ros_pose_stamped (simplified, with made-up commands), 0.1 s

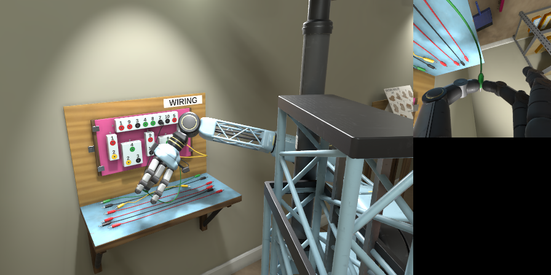R -527 475 893, -58 -40 -71, 33 -91 24, 3, tips 0 -17 160, 30 95 176, 0 10 162, -30 95 176. Base. Camera -314 -413 1342, 1 96 -29, 100 -2 -1
pose: {position: {x: -0.5265, y: 0.4748, z: 0.8930}, orientation: {x: 0.916, y: 0.116, z: -0.341, w: 0.176}}
gripper: {position: 0.0034}
thumb: {thumb_x: 0.0000, thumb_y: -0.0168, thumb_z: 0.1600}
index: {index_x: 0.0303, index_y: 0.0946, index_z: 0.1761}
middle: {middle_x: 0.0000, middle_y: 0.0100, middle_z: 0.1615}
ring: {ring_x: -0.0303, ring_y: 0.0950, ring_z: 0.1761}
base: {forward: 0.0000, left: 0.0000, turn_left: 0.000}

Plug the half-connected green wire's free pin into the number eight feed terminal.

pose: {position: {x: -0.5574, y: 0.4683, z: 0.8615}, orientation: {x: 0.921, y: 0.186, z: -0.314, w: 0.136}}
gripper: {position: 0.0000}
thumb: {thumb_x: 0.0000, thumb_y: 0.0013, thumb_z: 0.1478}
index: {index_x: 0.0303, index_y: 0.0936, index_z: 0.1761}
middle: {middle_x: 0.0000, middle_y: -0.0163, middle_z: 0.1426}
ring: {ring_x: -0.0303, ring_y: 0.0940, ring_z: 0.1761}
